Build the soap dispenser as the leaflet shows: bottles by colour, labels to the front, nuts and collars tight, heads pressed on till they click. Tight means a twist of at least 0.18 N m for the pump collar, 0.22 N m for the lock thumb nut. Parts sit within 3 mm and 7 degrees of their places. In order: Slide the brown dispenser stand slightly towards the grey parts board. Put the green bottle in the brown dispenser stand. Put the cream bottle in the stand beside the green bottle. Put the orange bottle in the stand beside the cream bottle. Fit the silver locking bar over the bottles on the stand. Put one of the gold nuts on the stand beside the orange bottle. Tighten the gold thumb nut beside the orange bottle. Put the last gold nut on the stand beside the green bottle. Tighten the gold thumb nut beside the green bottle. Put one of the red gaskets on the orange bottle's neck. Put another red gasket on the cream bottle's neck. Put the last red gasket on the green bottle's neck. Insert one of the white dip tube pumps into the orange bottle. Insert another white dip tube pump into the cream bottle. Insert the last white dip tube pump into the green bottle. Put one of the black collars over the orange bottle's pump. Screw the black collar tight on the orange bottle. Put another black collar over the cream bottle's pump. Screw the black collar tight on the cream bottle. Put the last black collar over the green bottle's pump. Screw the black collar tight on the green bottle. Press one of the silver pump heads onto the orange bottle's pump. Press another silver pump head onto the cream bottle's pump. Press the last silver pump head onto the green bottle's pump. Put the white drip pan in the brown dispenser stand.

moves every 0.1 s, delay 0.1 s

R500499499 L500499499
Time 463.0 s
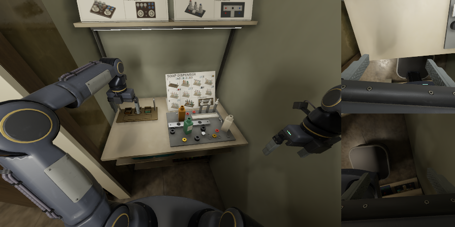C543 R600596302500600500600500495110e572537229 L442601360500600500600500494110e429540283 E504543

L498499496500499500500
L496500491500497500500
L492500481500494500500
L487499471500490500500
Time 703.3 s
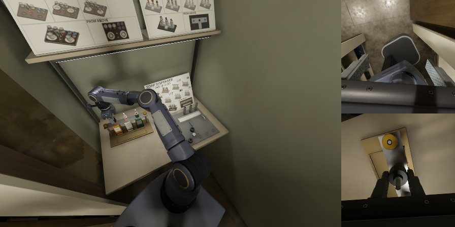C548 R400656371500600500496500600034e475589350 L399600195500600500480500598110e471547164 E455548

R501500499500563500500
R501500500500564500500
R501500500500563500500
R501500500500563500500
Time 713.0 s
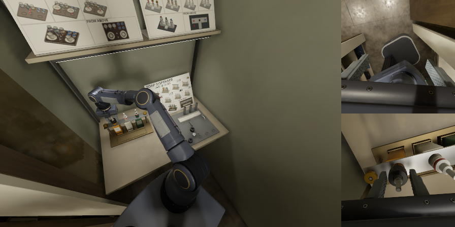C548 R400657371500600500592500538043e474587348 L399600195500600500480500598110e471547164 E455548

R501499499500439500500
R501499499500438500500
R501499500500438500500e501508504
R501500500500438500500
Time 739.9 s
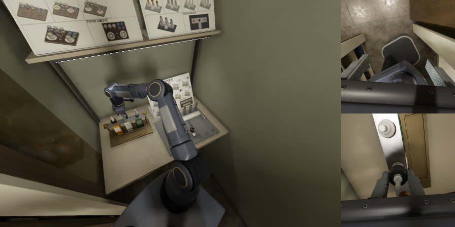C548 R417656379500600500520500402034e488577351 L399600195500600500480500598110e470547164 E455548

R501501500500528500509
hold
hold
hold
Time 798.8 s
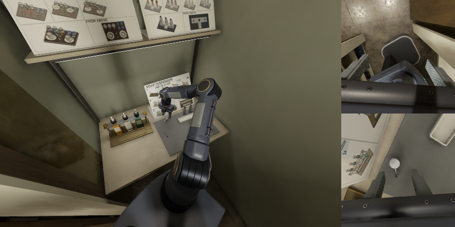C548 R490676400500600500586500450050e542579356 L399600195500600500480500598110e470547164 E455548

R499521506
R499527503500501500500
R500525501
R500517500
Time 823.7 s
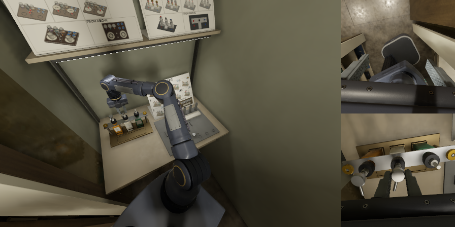C548 R418644379500600500593500537027e492582356 L399600195500600500480500598110e470547164 E455548

R501509500
hold
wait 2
R501505500
R500502500
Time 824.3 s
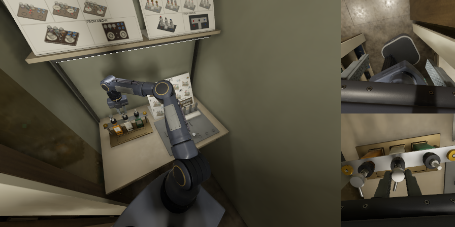C548 R418645379500600500593500537027e492582356 L399600196500600500480500598110e470547164 E455548

R500501501
R500501501
hold
R499501500
R499501499
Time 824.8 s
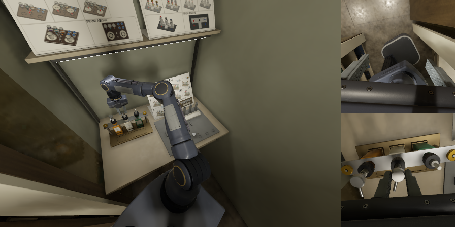C548 R418645379500600499593500537027e492582356 L399600195500600500480500598110e470547164 E455548

R500501498
hold
R502501498
R502501499
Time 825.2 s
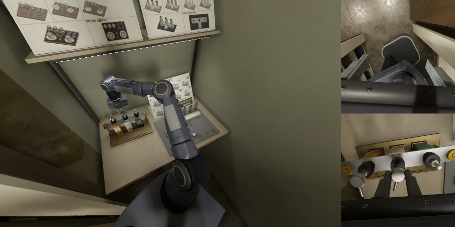C548 R418645379500600500593500537027e492582356 L399600195500600500480500598110e470547164 E455548

R502501500
R502501501
R501501501
hold
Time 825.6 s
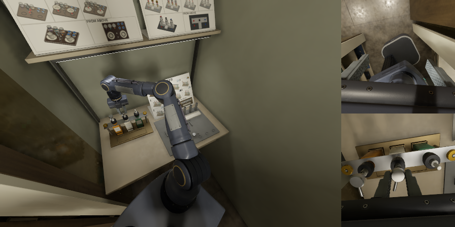C548 R418645379500600499593500537027e493582356 L399600195500600500480500598110e471547164 E455548

R500501501
R500503500
R500505499
R501507499
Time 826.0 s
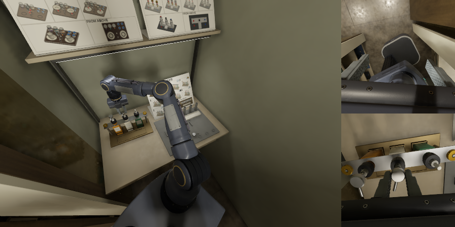C548 R418645379500600499593500537027e492582356 L399600195500600500480500598110e470547164 E455548

R501508500
hold
hold
R501504500
R501499500
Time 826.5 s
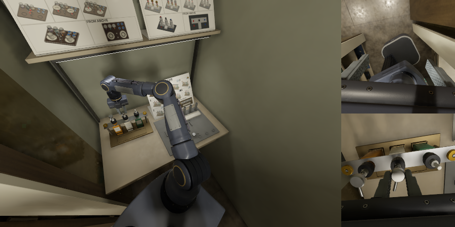C548 R418645379500600500593500537027e492582356 L399600196500600500480500598110e470547164 E455548

R501489500
R500478500e498494497
R500469499e499491496
R501467499e499490495
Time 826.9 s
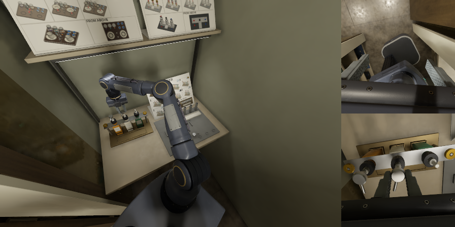C548 R418638379500600499593500537027e492580354 L399600195500600500480500598110e471547164 E455548

R501478499
R501486500
R501493500
hold
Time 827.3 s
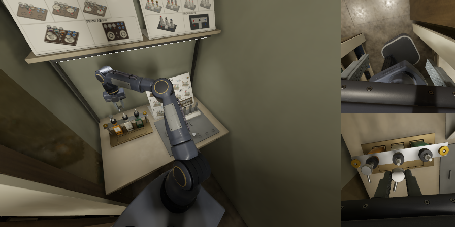C548 R418632379500600499593500537027e492578353 L399600195500600500480500598110e471547164 E455548

hold
R501505500
R500512500500501500500
R501521500
R501524499500501501500
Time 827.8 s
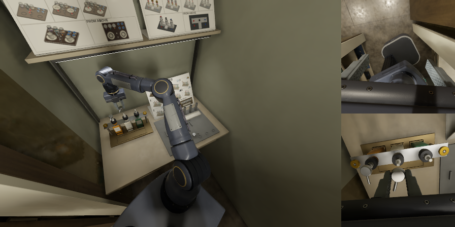C548 R418634379500600499593500537027e492578354 L399600195500600500480500598110e471547164 E455548

R501520499
R501513499
R501507500
R501505499
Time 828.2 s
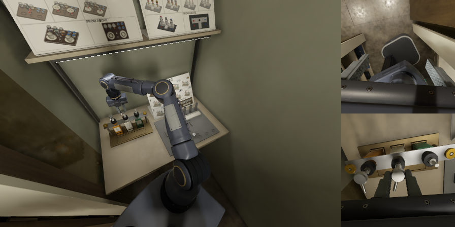C548 R418642379499600499593501536027e493581355 L399600195500600500480500598110e471547164 E455548

R501506500
R501507500
R500508500
R500509500
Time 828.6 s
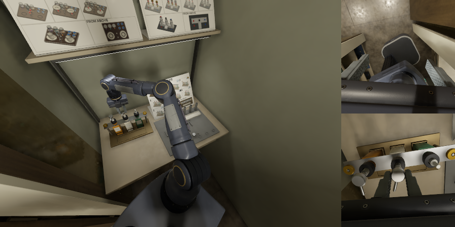C548 R418644379499600499593501536027e493581356 L399600195500600500480500598110e470547164 E455548

R501510500
R501508500
R501508500
hold
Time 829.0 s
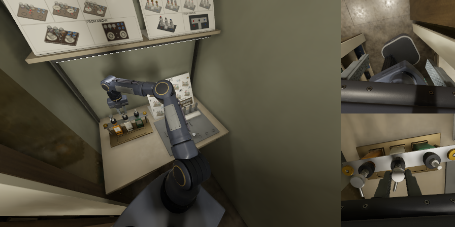C548 R418645379499600500593501536027e492582356 L399600196500600500480500598110e470547164 E455548

hold
R501505500
R501501500
R500501501
R500501502
R499501501
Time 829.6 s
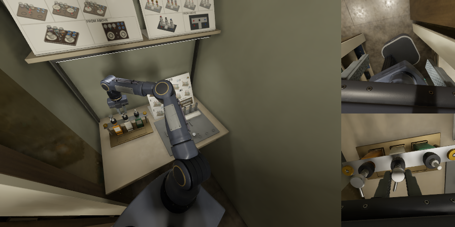C548 R418645379500600499593501536027e492582356 L399600195500600500480500598110e470547164 E455548

R499501500
R499501499e500503502
hold
R500501498
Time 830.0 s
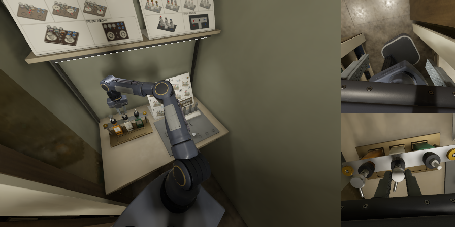C548 R418645379500600499593500536027e492582356 L399600195500600500480500598110e470547164 E455548

R501501498
R502501499
R502501500500500500500
R502501501
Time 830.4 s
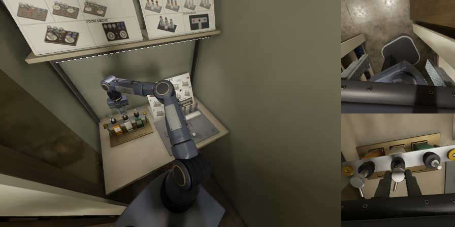C548 R418645379499600500593501536027e493582356 L399600195500600500480500598110e471547164 E455548

R501501501
R500501501
hold
R500503501
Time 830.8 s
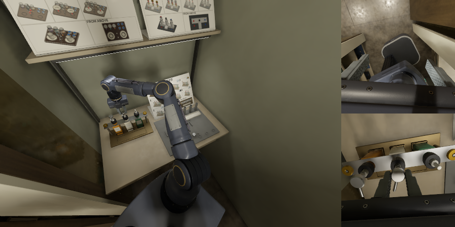C548 R418645379500600499593501536027e493582356 L399600195500600500480500598110e470547164 E455548

R500505500
R500506500
R500508500
hold
R501508500
hold
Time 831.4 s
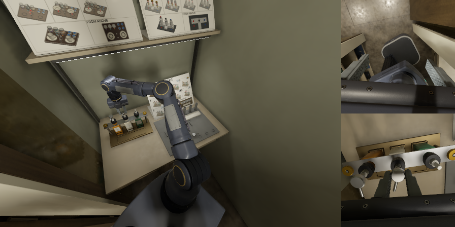C548 R418645380499600500593501536027e492582356 L399600196500600500480500598110e470547164 E455548

hold
R500504500
R500499500
R500489500
R501478500
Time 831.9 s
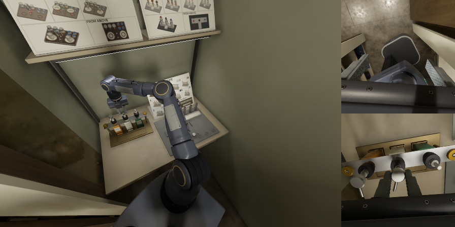C548 R418645379500600499593500536027e493582356 L399600195500600500480500598110e471547164 E455548

R501468500
R501467500
R500478499
R500485499
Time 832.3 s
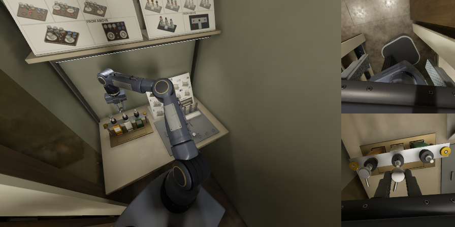C548 R418634379499600500593501536027e492578354 L399600195500600500480500598110e471547164 E455548

R501493499
hold
hold
R501505499e500505503
R501512499500501500500e500508505
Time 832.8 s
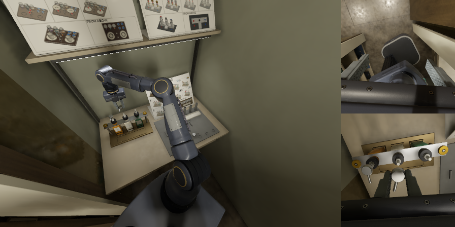C548 R418632379500600500593500536027e492577353 L399600195500600500480500598110e471547164 E455548

R501520499
R501523499
R501519499
R501512499
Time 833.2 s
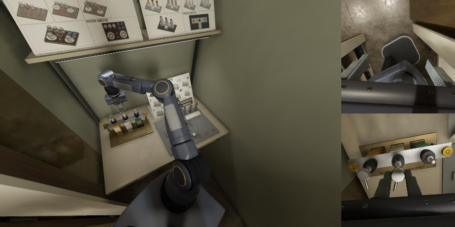C548 R418639379500600500594500535027e492580355 L399600195500600500480500598110e471547164 E455548

R501507500
R501506499
R501505499
R501506499
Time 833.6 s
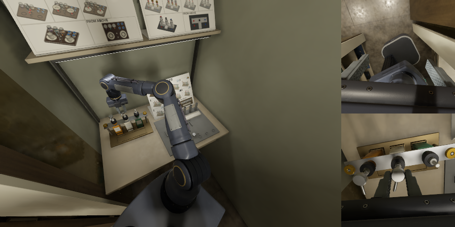C548 R418643379500600500594500535027e493581355 L399600195500600500480500598110e471547164 E455548

R501507499
R501508499
R501509499
R500509499
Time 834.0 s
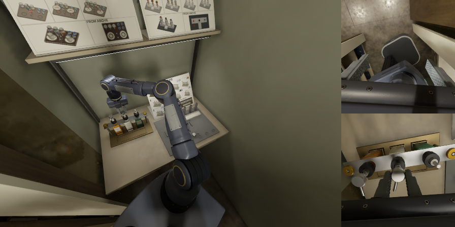C548 R418644379499600500594501535027e493582356 L399600195500600500480500598110e470547164 E455548

hold
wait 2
R501504500
R501502500
R501500499
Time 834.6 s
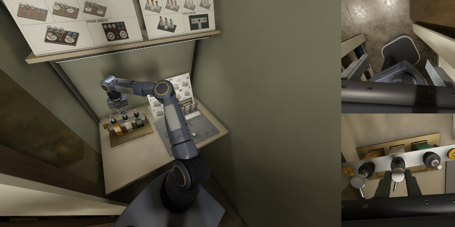C548 R418645379500600500594500535027e492582356 L399600195500600500480500598110e470547164 E455548

R501498499
hold
hold
hold
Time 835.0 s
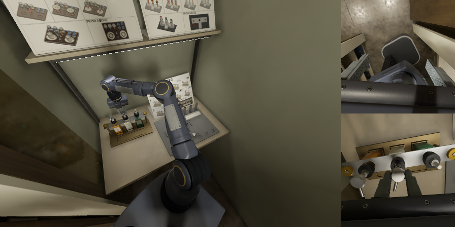C548 R418645379500600500594500535027e493582355 L399600195500600500480500598110e471547164 E455548

hold
R500498500500496500500
R501498500500489500500
R501499499501481500500e499505503
R501500499501475500500
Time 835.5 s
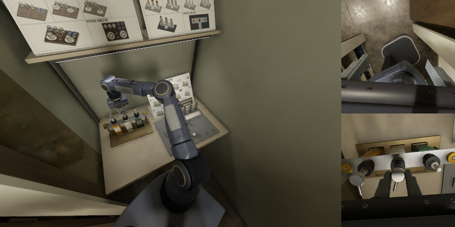C548 R418645379500600499590500544027e493582356 L399600195500600500480500598110e471547164 E455548

R501500499500477500500
R501501499500484500500
R501502500500492500500
R501504500
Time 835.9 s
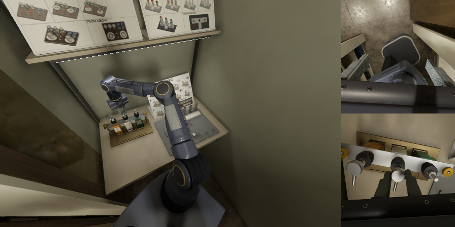C548 R418645379500600500574500567027e493583356 L399600195500600500480500598110e471547164 E455548

R501505499
R501507499
hold
hold
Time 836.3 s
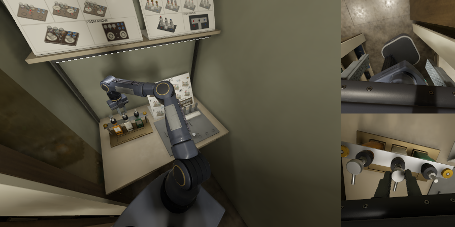C548 R418645379500600501573500568027e493583357 L399600195500600500480500598110e470547164 E455548

R501504500
R501502500
R501500499
R501498499
hold
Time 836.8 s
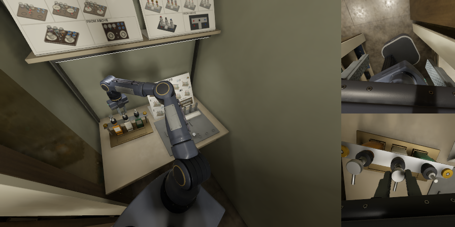C548 R418645379500600500573500568027e493583356 L399600195500600500480500598110e471547164 E455548

hold
R501497499500500500515
R501497499500500500514
hold
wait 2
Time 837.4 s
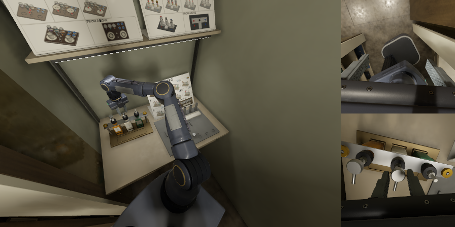C548 R418644379500600500573500568040e493583356 L399600195500600500480500598110e471547164 E455548

hold
R500497500
R501491500
R504487499
R508486498500498500500
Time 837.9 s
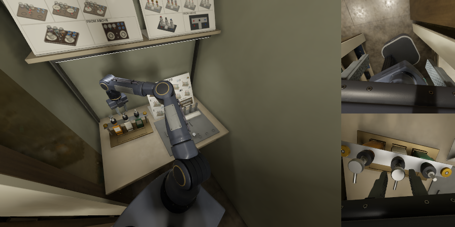C548 R418643379500600500573500568041e493582356 L399600195500600500480500598110e471547164 E455548

R519491497500495500510
R534499496500492500500e537491505
R549508495500490500500e550491507
R557513493500488501500e557489503
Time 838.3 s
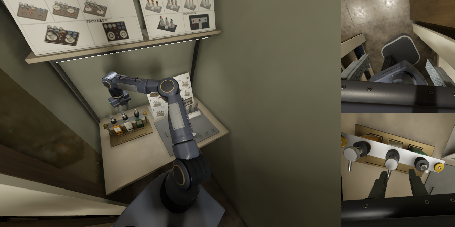C548 R425640378500600500569500573046e501579357 L399600195500600500480500598110e471547164 E455548

R562516492500486500500e560489498
R564519491499485500500e559490494
R563519491499485500500e556491490
R562519492499486500500e553491486
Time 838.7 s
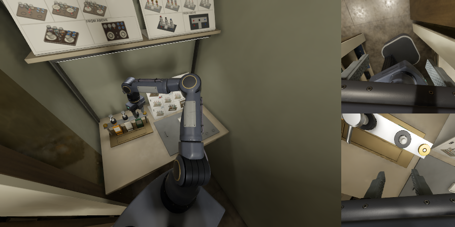C548 R449646376500600501554500584051e524574357 L399600195500600500480500598110e470547164 E455548

R563519492500486500500e551493483
R564519492500486500500e549493479
R563519491500486500500e546493476
R563519491500486500500e544494473
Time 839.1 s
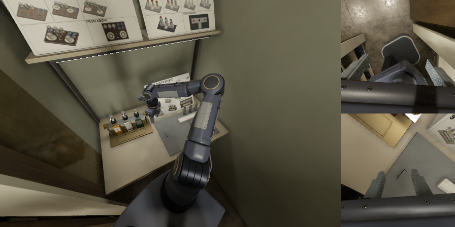C548 R475654373499600500536500593051e546571350 L399600195500600500480500598110e470547164 E455548

R561519492500486500500
R561520492500486499500
R562520492500485499500
R562519492500485500500e534501469
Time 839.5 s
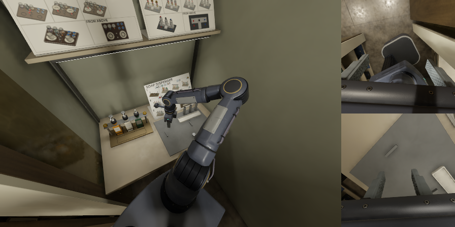C548 R500663371500600501516500599051e562568339 L399600195500600500480500598110e470547164 E455548

R562519493500486500500e533504469
R563520492500486500500e531506468
R558518493500487500500e526507471
R551516493500488500500e522507474
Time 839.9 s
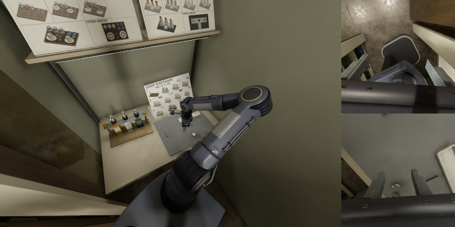C548 R529672368499600500493500600051e579570323 L399600195500600500480500598110e470547164 E455548

R539512495500491499500e516506481
R526508497500494499500
R514504499500496499500
R505501499
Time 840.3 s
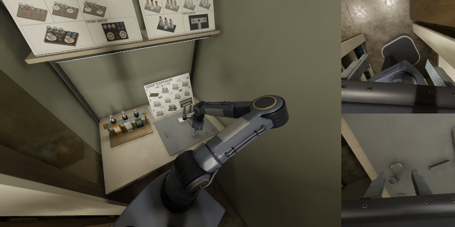C548 R543676366500600500482500598051e583572318 L399600195500600500480500598110e470547164 E455548

R501500499
hold
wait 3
R498500500
hold
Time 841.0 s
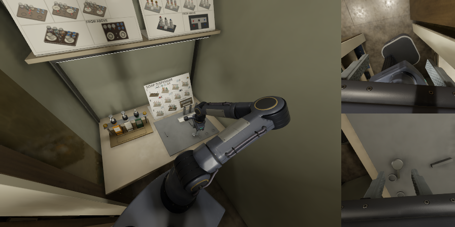C548 R544677366500600500480500598051e584572317 L399600195500600500480500598110e470547164 E455548

hold
hold
R499505499
R498512498
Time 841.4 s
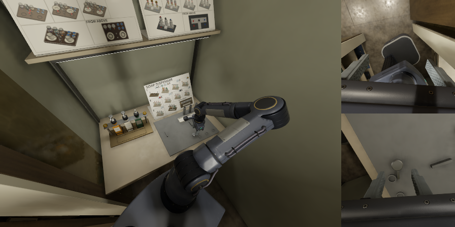C548 R544677366500600500480500598051e584572318 L399600195500600500480500598110e470547164 E455548

R498521498
R498526499
R499523499
R500515499e505513504
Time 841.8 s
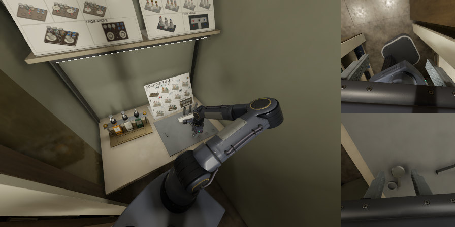C548 R543687366500600500480500598051e585579322 L399600195500600500480500598110e470547164 E455548

R500506500
hold
R499499500
R499500499500500500460
